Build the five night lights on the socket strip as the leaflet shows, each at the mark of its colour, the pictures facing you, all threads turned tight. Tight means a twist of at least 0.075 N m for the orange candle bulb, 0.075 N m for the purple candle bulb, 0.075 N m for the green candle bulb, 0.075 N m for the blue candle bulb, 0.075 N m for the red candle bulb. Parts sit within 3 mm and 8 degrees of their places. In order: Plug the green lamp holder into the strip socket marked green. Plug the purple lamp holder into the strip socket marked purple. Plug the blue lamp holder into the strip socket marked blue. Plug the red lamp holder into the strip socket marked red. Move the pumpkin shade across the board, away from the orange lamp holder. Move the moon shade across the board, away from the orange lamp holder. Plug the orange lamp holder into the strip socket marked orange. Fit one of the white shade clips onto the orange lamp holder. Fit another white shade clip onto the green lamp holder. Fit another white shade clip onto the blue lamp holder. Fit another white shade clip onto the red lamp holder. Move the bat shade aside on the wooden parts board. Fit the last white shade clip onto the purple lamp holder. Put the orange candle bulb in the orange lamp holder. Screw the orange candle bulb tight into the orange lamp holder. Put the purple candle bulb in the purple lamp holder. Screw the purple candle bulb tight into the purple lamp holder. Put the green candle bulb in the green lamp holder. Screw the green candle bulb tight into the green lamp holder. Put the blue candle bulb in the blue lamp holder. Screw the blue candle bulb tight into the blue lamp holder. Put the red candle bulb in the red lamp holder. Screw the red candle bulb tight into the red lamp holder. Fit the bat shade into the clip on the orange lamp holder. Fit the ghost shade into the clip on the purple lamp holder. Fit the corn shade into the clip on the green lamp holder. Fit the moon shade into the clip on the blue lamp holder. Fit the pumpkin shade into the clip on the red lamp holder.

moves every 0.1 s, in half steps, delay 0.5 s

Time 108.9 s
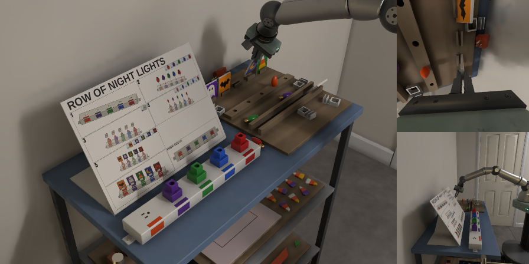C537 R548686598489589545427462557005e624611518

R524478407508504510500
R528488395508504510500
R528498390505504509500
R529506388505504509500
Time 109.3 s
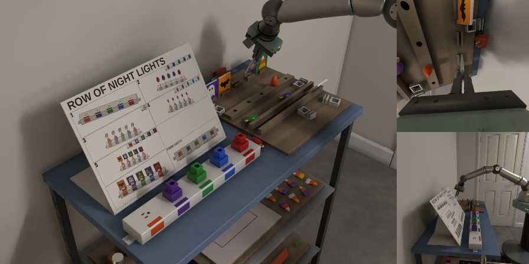C537 R549684596488588545428461557005e625606516

R529510388507504508500
R528516390507504508500
R527520399506504510500
R521526417505504509500
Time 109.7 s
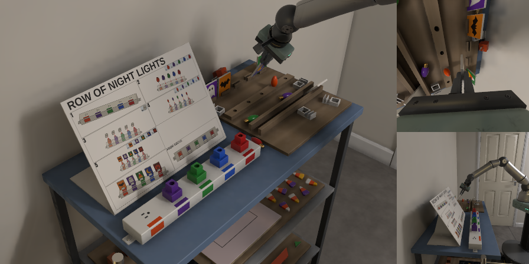C537 R553678576482584551433452556005e630587500

R516528436505504507500
R510526460504504505500
R506518476
R503510490
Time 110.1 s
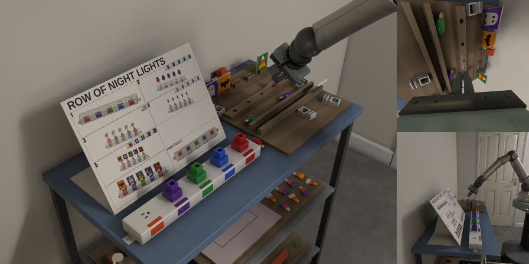C537 R560680551478580556438444555005e632576480

hold
hold
hold
hold
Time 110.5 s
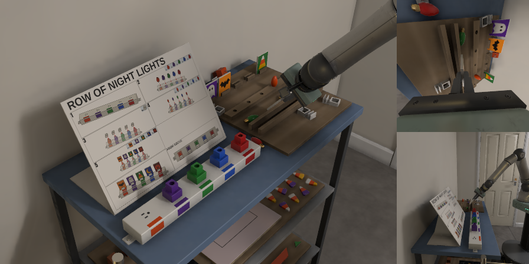C537 R563685537475576559442439554005e629576463

R500504500
R500510500
R499518498501498502500
R499524498
R500524500
R500520500
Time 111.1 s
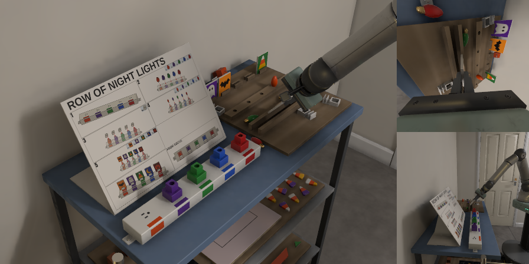C537 R564687535475576560443438554005e628576462

R500514500
R500508500
hold
hold
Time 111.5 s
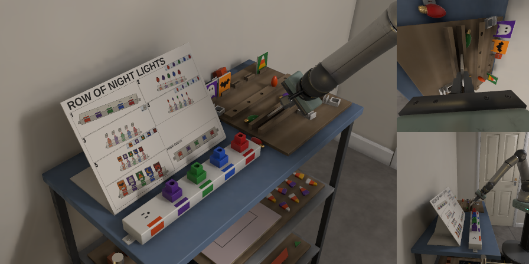C537 R564690535474576560443438554005e624579459

hold
R500500500500500500517
hold
hold
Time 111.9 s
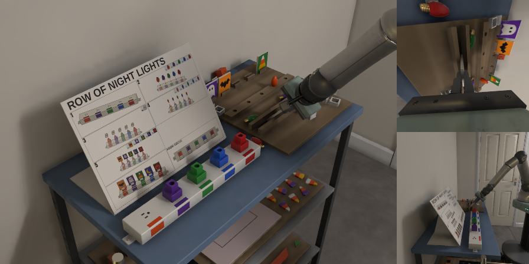C537 R564694535474576560443438554005e621582457

hold
hold
R501496497
R504490494
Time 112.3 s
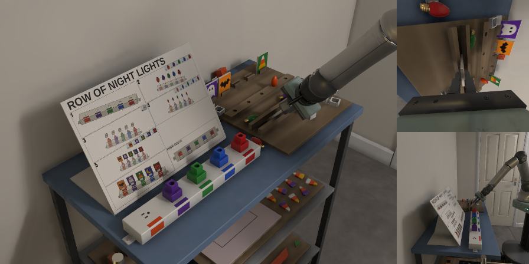C537 R564694535474576560443438554022e621582456

R505482492501496497500
R505476492503492497500
R502472499504484494500
R495472510505474492504
R483474534508464488500
R473480553513456484503
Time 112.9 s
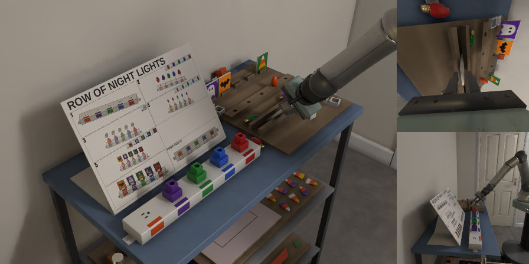C537 R564693534473576560443438554022e622581456

R465490569514454482500e470526516
R458492579515452483503e444550498
R450492588518450485500e436562506
R442490593520448486503e443562535
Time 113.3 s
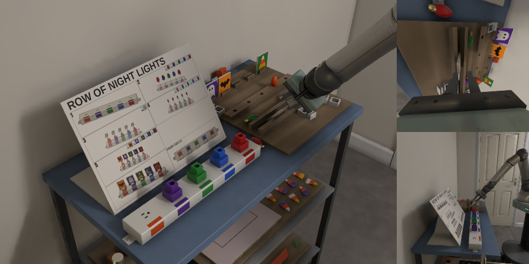C537 R564687534469575559434439544026e627577458

R444498603523448487500e451564562
R442502606525448488504e459566576
R442506604527448487500e466570584
R443508602528448489503e475576589
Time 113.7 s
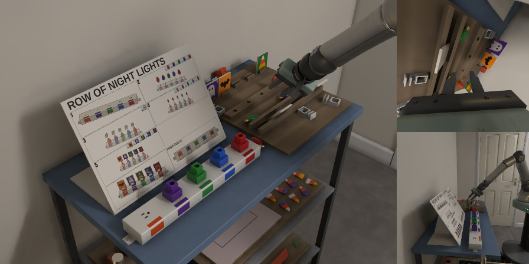C537 R559685547461574555418445517032e620583461

R442516600529448491500
R443522595531448492500
R450528582532452494500
R457528566528460495500
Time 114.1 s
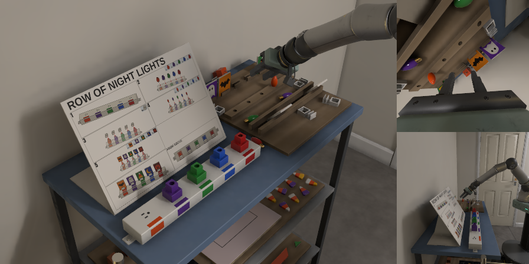C537 R545684571448571547415458469039e609597472

R466524545521472498500
R478520526513482499500
R487510511507490502500
R495504504
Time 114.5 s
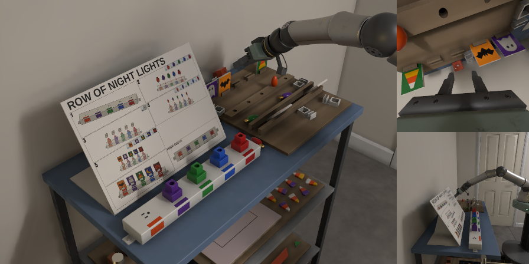C537 R532688592437567539432476431042e605615493

hold
hold
hold
R496506501
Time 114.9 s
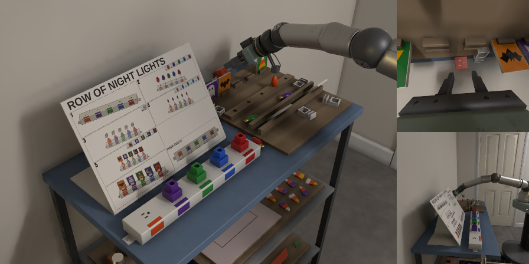C537 R525693603431563534450491414042e607630506

R494514502
R491526505497502499500
R488530507
R488532507
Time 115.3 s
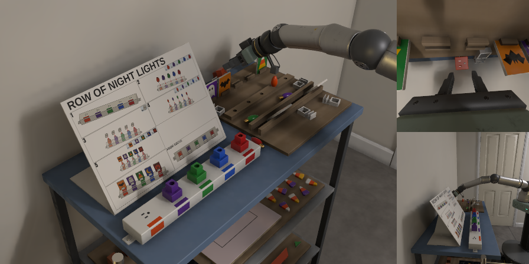C537 R525694603429562534451492413042e607631507

R489528504
R493518503
R496508501
hold
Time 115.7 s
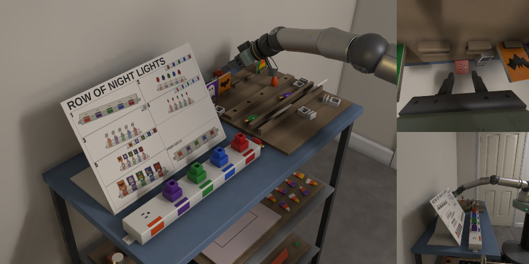C537 R524697604430563534451491413042e607634509

R500502500
R500500500500500500486
hold
hold
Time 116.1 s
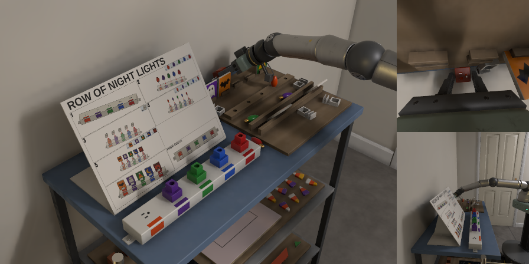C537 R521703605430563534450491414042e607640511

hold
R500500500500500500492
hold
hold
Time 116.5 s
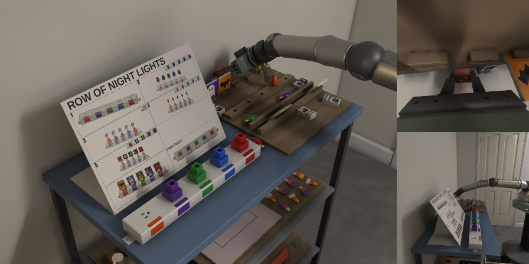C537 R521703605430563534450491414035e607641511

hold
R502494499
R506484498
R510470492500498500500
R516458487499496498500
R527444475501488497500
R535436458500480496500
R543438438498470494500
R550444425500464494500
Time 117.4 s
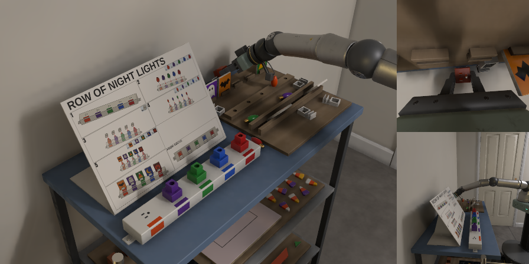C537 R522701605430563533451491414035e607639511

R556452412500460494500
R557460403498460494500
R560472401499460496500
R562478399499460498500e521440466
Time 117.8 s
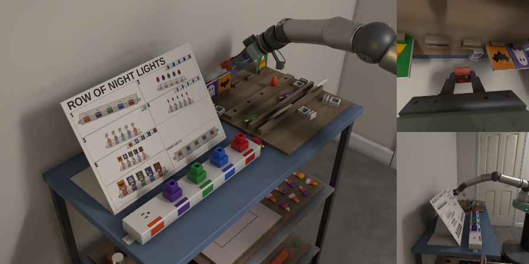C537 R528688597428564526460492408035e608625506

R561484397498458501500e522448468
R561490397499458503500
R563496398499458503500
R565504396500456504500
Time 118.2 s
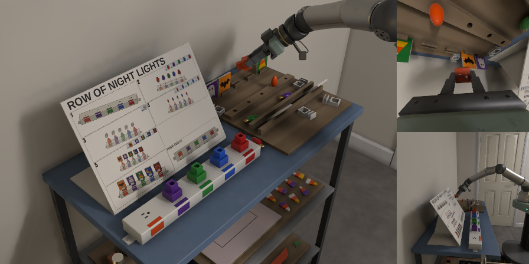C537 R541679578426567505488493401035e612607498

R563516398498454507500
R559528402497452510500
R552546413496452512500
R547560428496456512500e482534524
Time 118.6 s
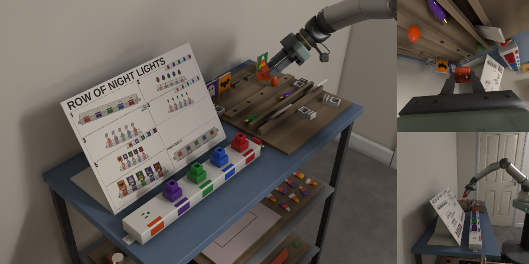C537 R553676558427566485514494401035e618594490

R534570448498464511500e472546528
R522570463497470510500
R512554482498482505500
R506536493499492503500
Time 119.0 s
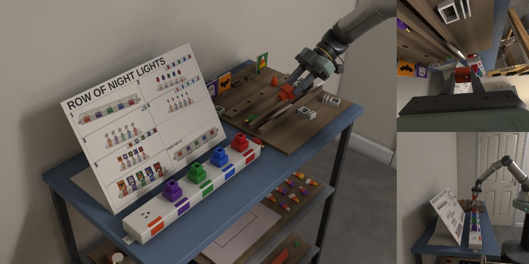C537 R568680534433561458550496414035e622588488

R501518497
hold
hold
hold
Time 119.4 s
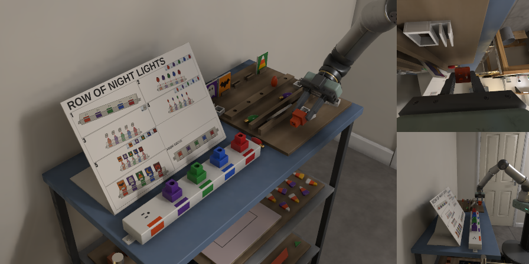C537 R575694523441555440571499429035e617597494

hold
R502504499500498500500
R503508501499498503500
R501512502
R501512502
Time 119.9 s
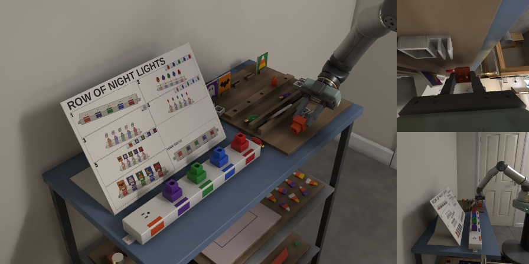C537 R575698523442555439572500431035e616600496

R502510499
R502508499
hold
hold
hold
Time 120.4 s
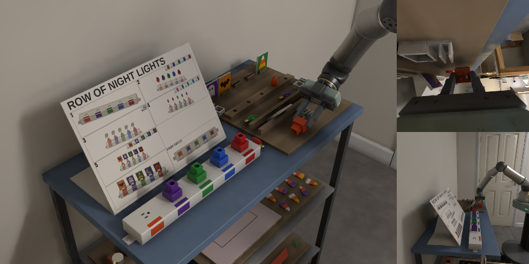C537 R575699523442554439573500431035e615602498

R500500500500500500517
hold
hold
hold
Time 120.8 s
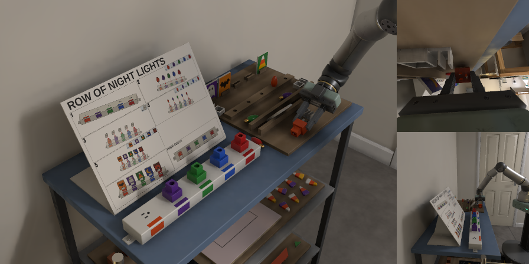C537 R575701523442554439573500431035e615603498

R501498502
R504490505
R507480508
R511470511501500497500
R511466513508500493500
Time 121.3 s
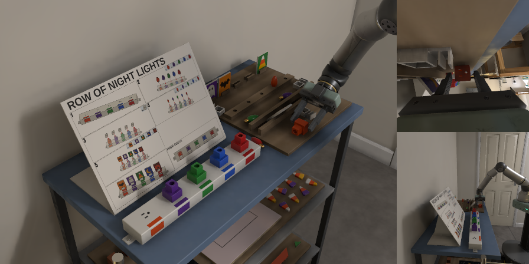C537 R575701523442554439573500431052e615603498

R511464511518500485500
R506470504527500475497e501458435
R499482498536498467500e494462412
R490494491542498460500
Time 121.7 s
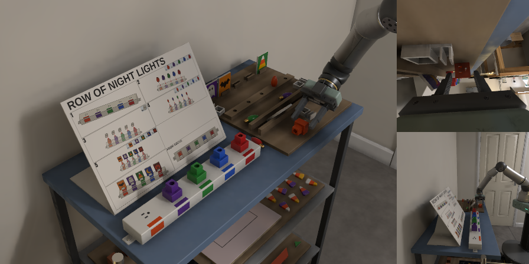C537 R576699524442554439573500431052e616601498

R486498486545500455500
R484502481547500454496
R481504479549500455500e474514377
R480504482549500455497e464538374
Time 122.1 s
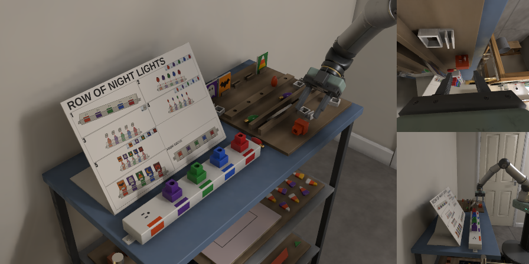C537 R578691526449567446573500431049e618593490

R480504482548500453500
R483506483550500453500
R485506482551500454500
R488508485546500458496
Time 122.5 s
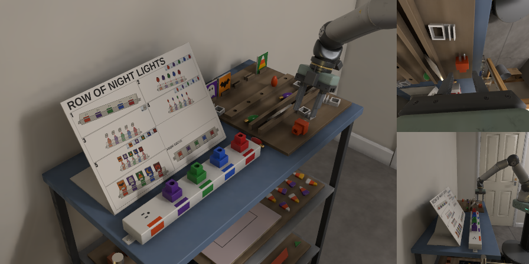C537 R576690523476593473573499432045e616588467

R493512492539500463500
R497514497530500471500
R499512498520500479500
R501508502511500489500
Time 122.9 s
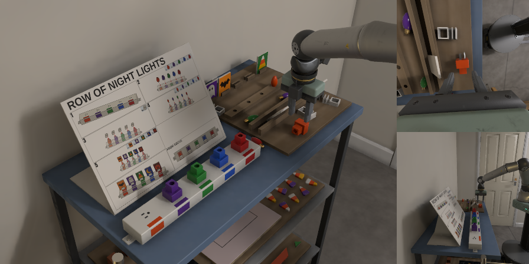C537 R572691520505600504573499431042e608600441

R500504500505500496500
hold
hold
hold
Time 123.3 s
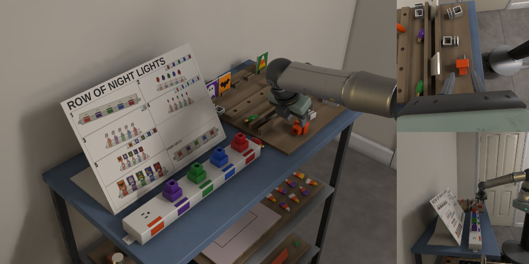C537 R570693517535586537573500431038e602619426

hold
R501508502
R504518505
R507526506
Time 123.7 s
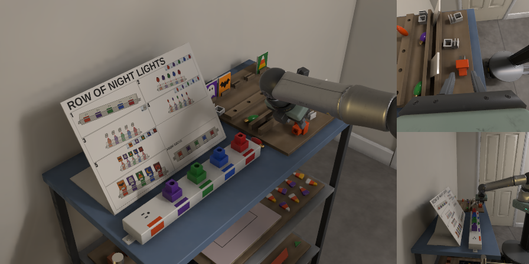C537 R570694517539582542572500431038e601623424

R507532508
R507534508
R507530506e494520500
R504518505
R501510504
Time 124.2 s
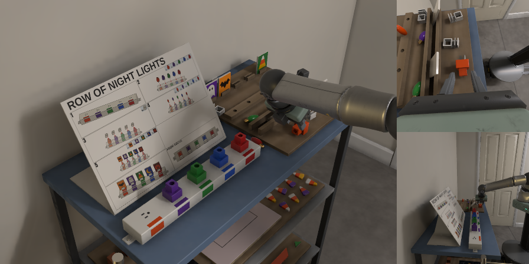C537 R570695518539582542573500431038e601624424

hold
hold
R500500500500500500476
hold
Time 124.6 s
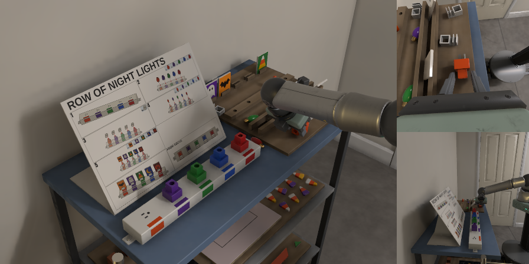C537 R572703519539582541572500431038e599628425

hold
hold
hold
R500500500500500500492
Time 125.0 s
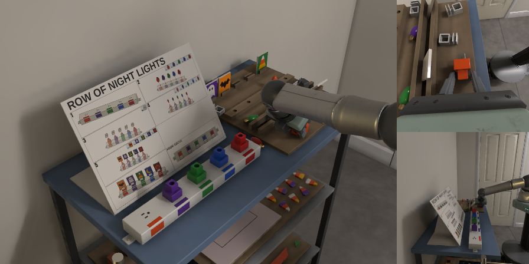C537 R572704520539582542573500431038e599629425

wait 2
R499490498499500503500
R495478498498500505500
R489460498495502515500
R480444499491506527500
R472432500486508542500
R465430505482510554500
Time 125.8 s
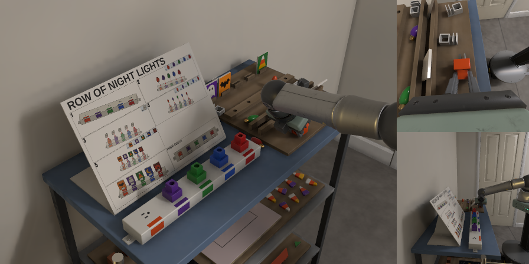C537 R572704520539582542573500431021e599629425

R461436509478514558500
R457446510474514560500
R455460511472514560500e542420565
R456470513467514560500e540432575
